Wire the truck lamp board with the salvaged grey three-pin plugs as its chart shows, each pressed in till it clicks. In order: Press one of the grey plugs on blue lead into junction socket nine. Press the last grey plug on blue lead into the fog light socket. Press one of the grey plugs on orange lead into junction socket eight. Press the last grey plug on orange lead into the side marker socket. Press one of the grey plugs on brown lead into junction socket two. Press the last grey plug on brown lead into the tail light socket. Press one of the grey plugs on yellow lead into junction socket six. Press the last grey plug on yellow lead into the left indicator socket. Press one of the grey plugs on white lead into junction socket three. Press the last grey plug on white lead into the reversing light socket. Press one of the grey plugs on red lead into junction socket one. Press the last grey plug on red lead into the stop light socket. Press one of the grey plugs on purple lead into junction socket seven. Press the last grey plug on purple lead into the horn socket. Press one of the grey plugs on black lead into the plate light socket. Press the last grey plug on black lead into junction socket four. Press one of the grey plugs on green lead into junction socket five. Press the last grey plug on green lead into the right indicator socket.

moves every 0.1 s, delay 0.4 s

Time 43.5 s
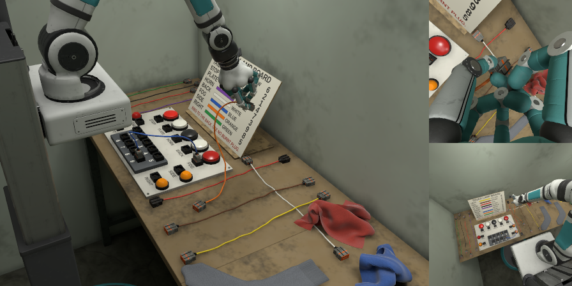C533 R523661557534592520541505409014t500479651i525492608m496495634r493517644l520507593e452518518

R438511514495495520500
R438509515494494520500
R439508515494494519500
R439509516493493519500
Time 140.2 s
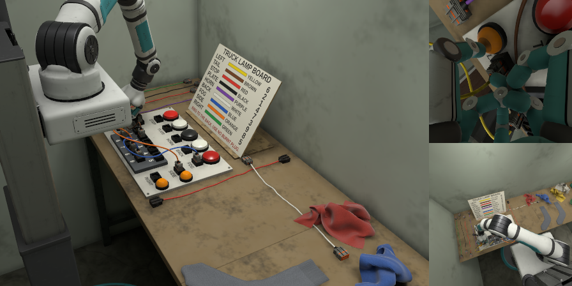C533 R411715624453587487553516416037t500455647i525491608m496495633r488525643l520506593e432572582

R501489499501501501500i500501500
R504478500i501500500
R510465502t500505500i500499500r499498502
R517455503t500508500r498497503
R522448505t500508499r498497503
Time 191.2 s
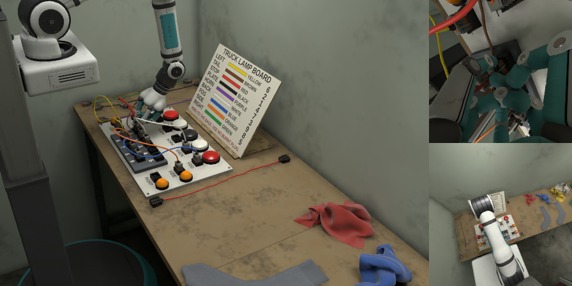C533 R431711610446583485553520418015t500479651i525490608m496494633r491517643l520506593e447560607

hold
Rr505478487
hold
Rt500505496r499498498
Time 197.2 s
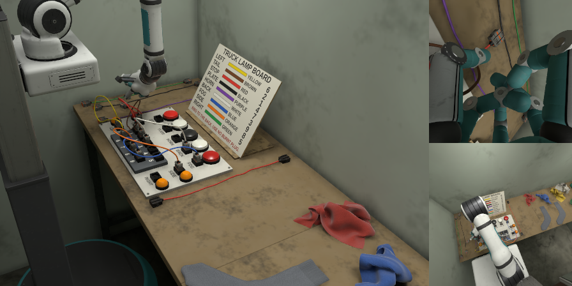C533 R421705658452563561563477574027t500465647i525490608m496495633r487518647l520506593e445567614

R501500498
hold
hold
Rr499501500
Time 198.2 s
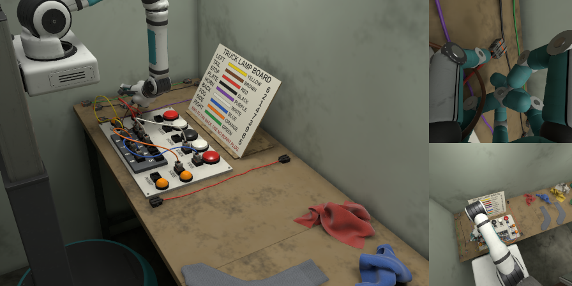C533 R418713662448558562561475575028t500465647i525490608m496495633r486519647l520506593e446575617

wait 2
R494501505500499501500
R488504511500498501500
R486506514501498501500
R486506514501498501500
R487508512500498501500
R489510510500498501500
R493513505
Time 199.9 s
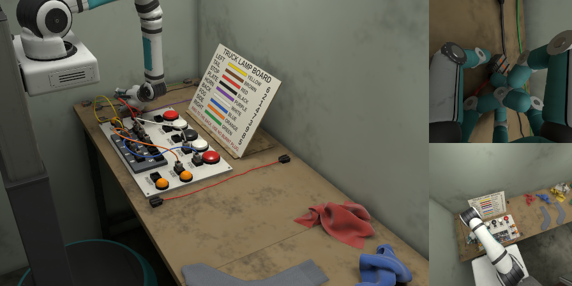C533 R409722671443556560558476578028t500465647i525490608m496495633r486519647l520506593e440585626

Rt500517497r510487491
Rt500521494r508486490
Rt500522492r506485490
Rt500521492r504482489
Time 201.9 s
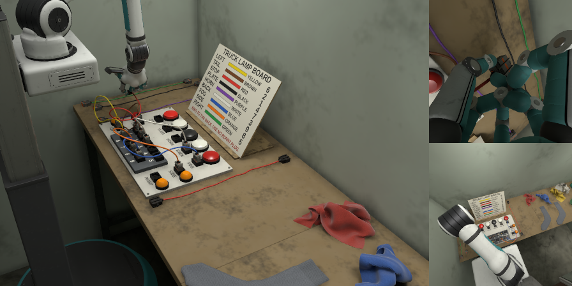C533 R417702664481587545576484563015t500478652i525490608m496495633r494516644l520506593e423550623

R519497487480529496500
R521497487480532500500
R520498487482534503500
R520498487484535506500
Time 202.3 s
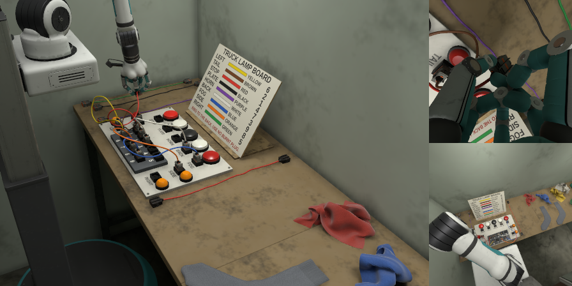C533 R426700657507598517593488535015t500478652i525490608m496495633r494516644l520506593e411540622

R521498486485535509500
R521497485487534512500
R522496484489534513500
R520497484491534515500
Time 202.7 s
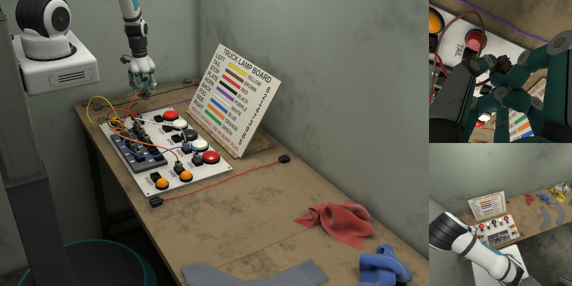C533 R434699651505599489600494494015t500478652i525490608m496495633r494516644l520506593e412542623

R518499485493533517500
R516506486495529517500
R513515487497524514500
R508523491498515509500
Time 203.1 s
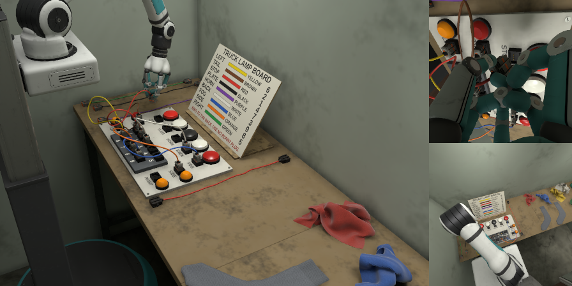C533 R442698645477594475583506444015t500478652i525490608m496495633r494516644l520506593e425549621

R502527496
R499520498
hold
hold
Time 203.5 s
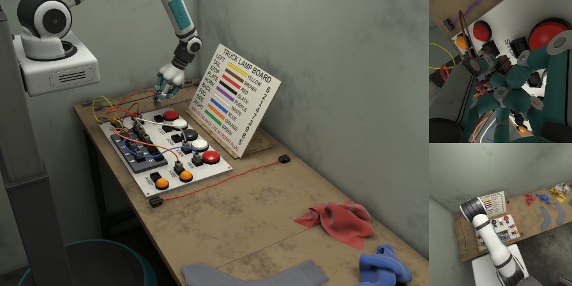C533 R448702640447584485551517416015t500478652i525490608m496495633r494516644l520506593e441560615

hold
R500499499
hold
hold
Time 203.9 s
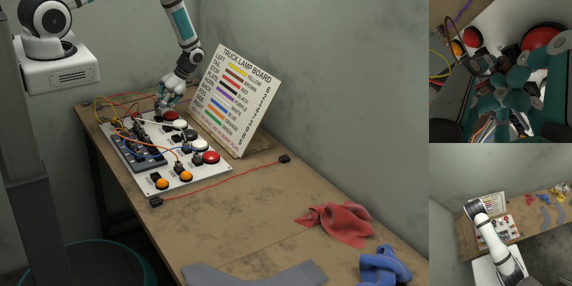C533 R448709639446583485549517415015t500478652i525490608m496495633r494516644l520506593e445568616

hold
hold
hold
R500500499
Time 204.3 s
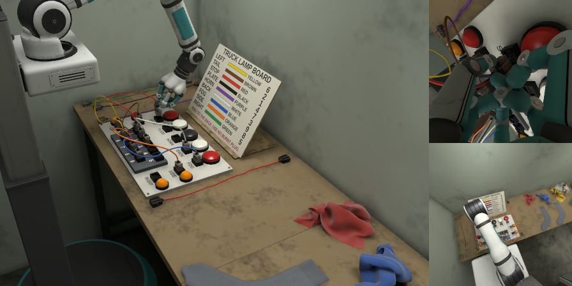C533 R448709639446583485549517415015t500478652i525490608m496495633r494516644l520506593e445568616

R500503498501500502500
R500506498501501504500
R501507498
R500505498500500501500
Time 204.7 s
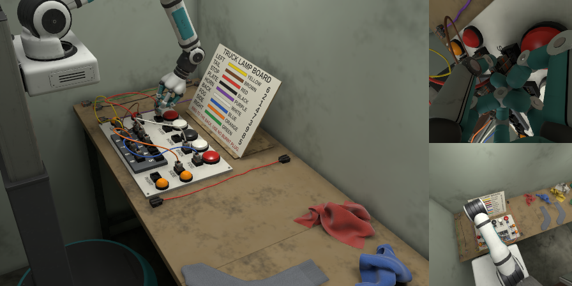C533 R448709639446583485549517415015t500478652i525490608m496495633r494516644l520506593e445568616

R499503499
R499503499501500501500
R500504498503500502500
R500505497504500502500
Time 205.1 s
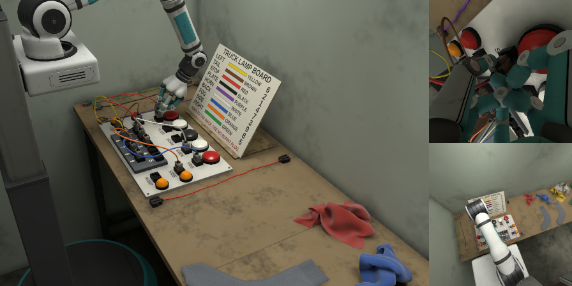C533 R448712639443581486548519414015t500478652i525490608m496495633r494516644l520506593e446571615

R499505499498500498500
R497506501493500495500
R498507499499500499500
R500508496507500503500
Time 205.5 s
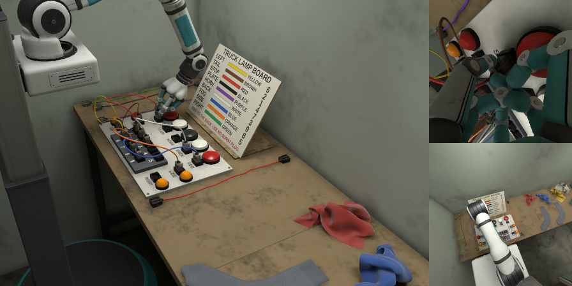C533 R448713639441580488548523415015t500478652i525490608m496495633r492515644l520506593e447573615

R499508497501500500500
R496508500493501495500
R497507499499501499500m499500500
R499507496508500504500
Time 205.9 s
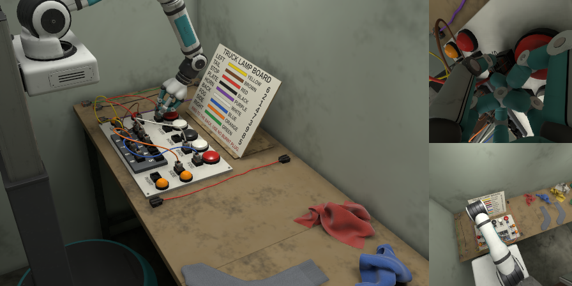C533 R448714639442580487548521415015t500477652i525490608m496495633r491514643l520506593e447574616

R498507497502500500500
R496506501492501494500
R496505501495501496500
R498505499502500500500
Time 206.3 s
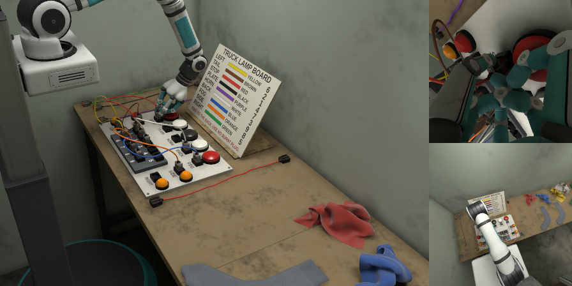C533 R448715639441580487548521415015t500477652i525490608m496495633r491514643l520506593e447576616

R499505498503500501500
R498505498502501500500
hold
hold
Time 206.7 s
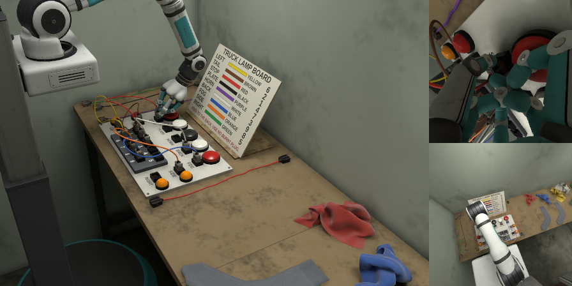C533 R448716639443581485549519415016t500478652i525490608m495494632r491515644l520506593e447576616

R498502499
R498500499
R498499499
R498498498
R498498498
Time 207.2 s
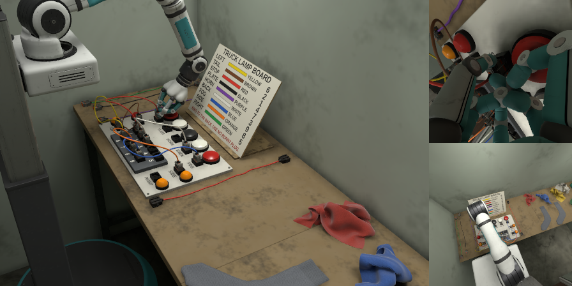C533 R448716639442580486548520415016t500477652i525490608m495494632r491515643l520506593e447576616

hold
hold
Rt500490498r495506499
Rt500489499
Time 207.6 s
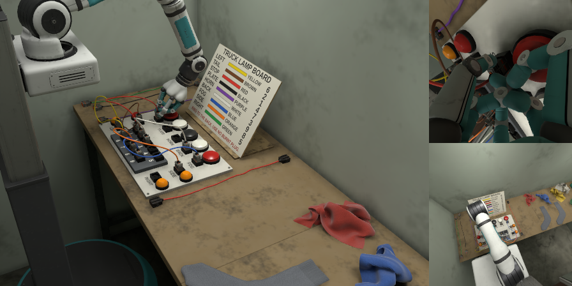C533 R448715639443581487548520415015t500478652i525490608m495494633r492516644l520506593e447575616

Rt500488499
Rt500486499r494507501
Rt500485498r497502502
Rt500495498r499499503
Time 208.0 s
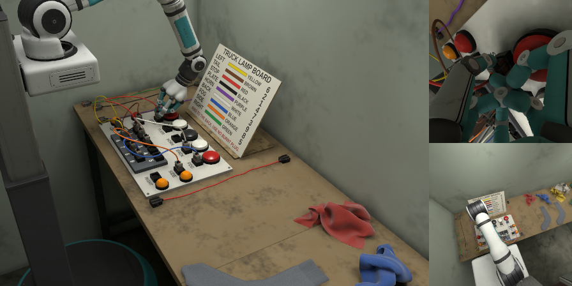C533 R448715639443581487548520415018t500475651i525490608m495494633r491517643l520506593e447574616

Rt500505497r501496502
Rt500510497r500497502
Rr500498501
hold
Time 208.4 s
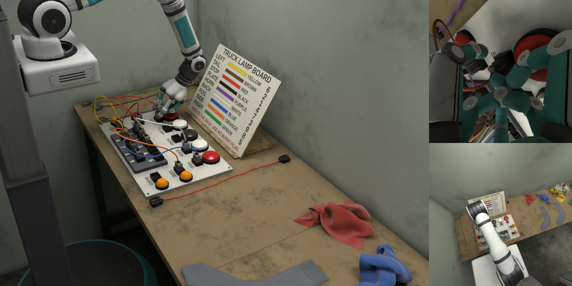C533 R448715639443581487548520415036t500457649i525490608m496495633r485523645l520506593e447574616

hold
R502488500t500499501
R506476501
R513465503
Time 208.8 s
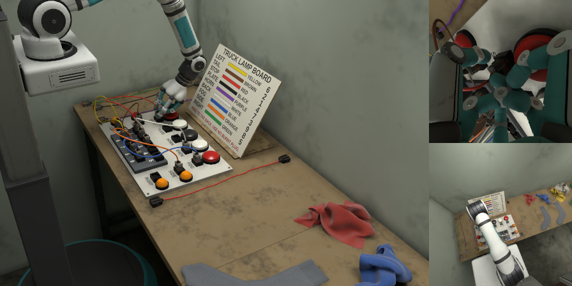C533 R448715639443581487548520415028t500466646i525490608m496495633r486521646l520506593e447574616

R519462506
R521468513506502493500
R519480521513506484500
R516491529517507477500
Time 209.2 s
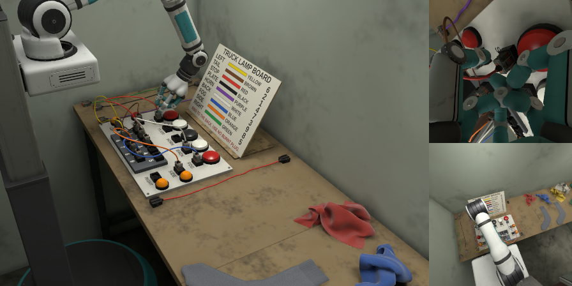C533 R450708640443581487548520415028t500465647i525490608m496495633r486520646l520506593e446571615

R514500535518506472500
R512503536516505468500
R511503533513504466500
R510503533510503465500
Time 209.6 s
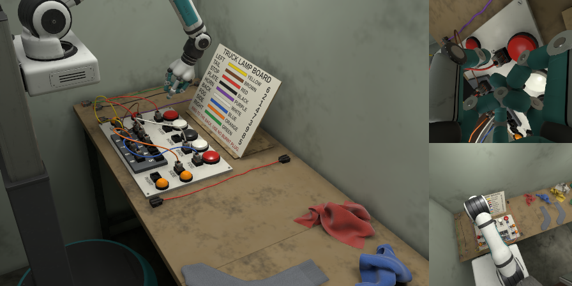C533 R459697648456590501547523415028t500465647i525490608m495495633r486520646l520506593e443558611

R509504534508502464500
R509505535505500463500
R509507534502500463500
R509512534501501463500
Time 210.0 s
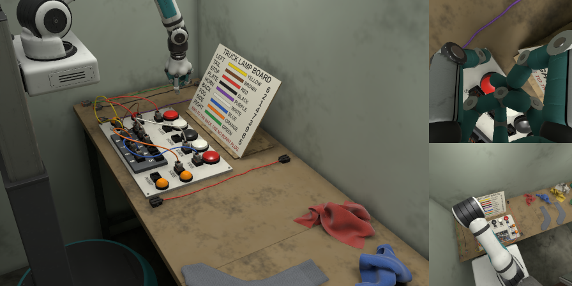C533 R466699664503597523552518416028t500465647i525490608m495495633r486520646l520506593e433548614

R509516534501502464500
R508519528501503468500
R508522521501503475500
R510523512501502485500
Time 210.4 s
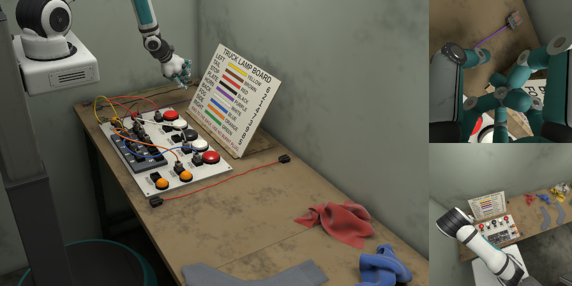C533 R472701680552581528554494416028t500465647i525490608m495495633r486520646l520506593e422554627

R511522505
R507514502
hold
hold
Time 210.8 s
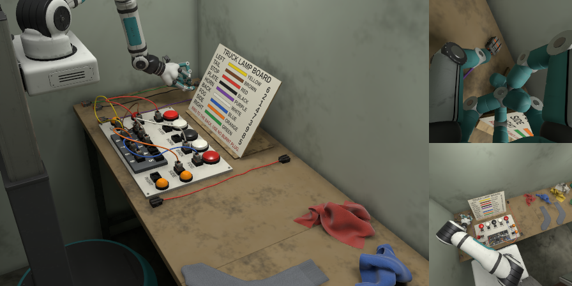C533 R477709692581552525544473414028t500465647i525490608m495495633r486520646l520506593e414578641

hold
R507505501501499499500
R516512503
R520514504501499499500
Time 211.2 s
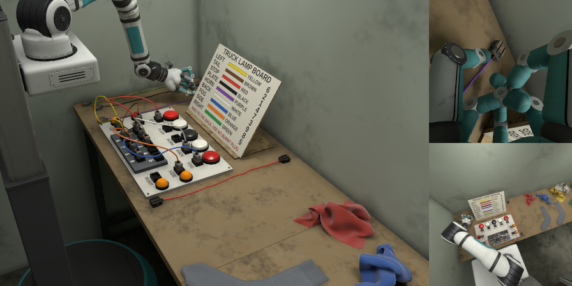C533 R480714693583550525543473414028t500465647i525490608m495495633r486520646l520506593e414588642

R520512505502498499500
R518509505
R516506504
R509503502
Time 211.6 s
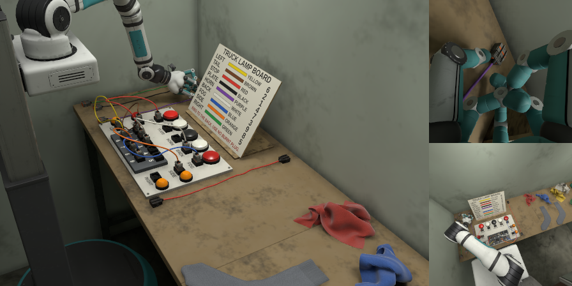C533 R486719694583549527544473414028t500465647i525490608m495495633r486520646l520506593e418594641

hold
hold
hold
hold
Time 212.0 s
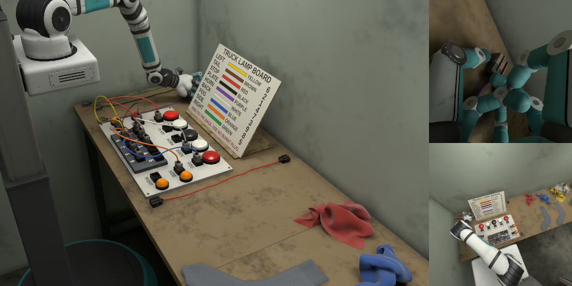C533 R492722697583548528544474414028t500465647i525490608m495495633r486520646l520506593e421599640

hold
hold
R500498498
hold
R500498499
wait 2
Rt500510503r505493500
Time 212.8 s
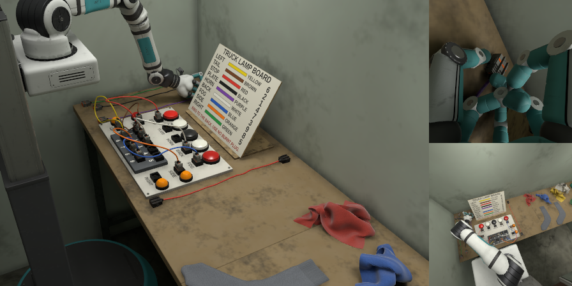C533 R492722697583548528545474414028t500465647i525490608m495495633r486520646l520506593e421600640

Rt500513502r510486492
Rt500516499r510486491
Rt500521494r509487491
Rt500523491r507486490
Rt500524490m501500500r504484490
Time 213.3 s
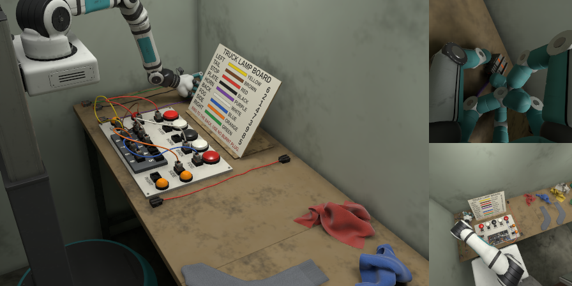C533 R492722697583548528544474414026t500467648i525490608m495495633r486519647l520506593e421599640

Rt500524489
Rr504481489
hold
Rr505480488
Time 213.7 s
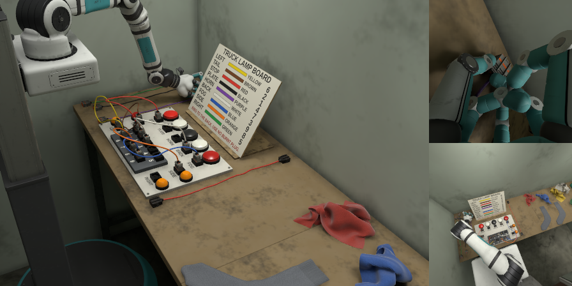C533 R492722697583548528545474414015t500476651i525490608m495495633r495515643l520506593e421599640

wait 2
R497480503
R493460508
R489446513501497503500
R485441516502493507500
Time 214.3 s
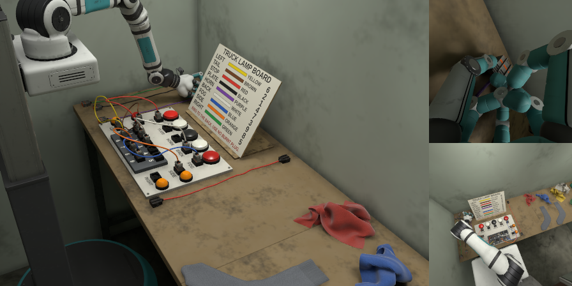C533 R492722697583548528545474414015t500478651i525490608m496495633r494516643l520506593e421599640

R484437517503492508500
R484437516503492508500
R487436511504492508500
R490434506505492509500
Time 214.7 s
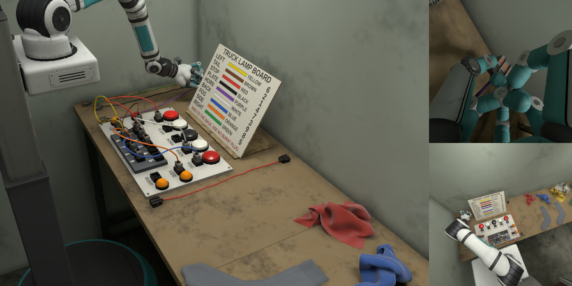C533 R490708700581549530547475415015t500478651i525490608m496495633r494516643l520506593e419585640

R493432501505493508500
R495432497504493507500
R494433493504493506500
R490438488503493507500
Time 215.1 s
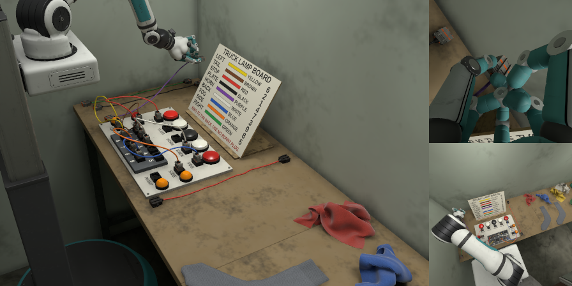C533 R483681708571557543559486421015t500478651i525490608m496495633r494516643l520506593e416558633

R479456473498492510500
R469477459494492512500
R465498452491493512500
R465513450489493512500
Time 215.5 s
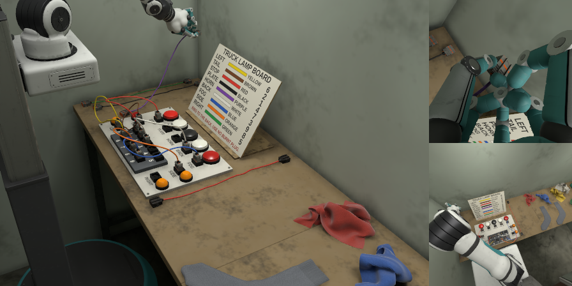C533 R479649707558561555570499428015t500478651i525490608m496495633r494516643l520506593e410531612

R465520450488494513500
R465521449487495513500
R464521449487495512500
R465521448486495512500
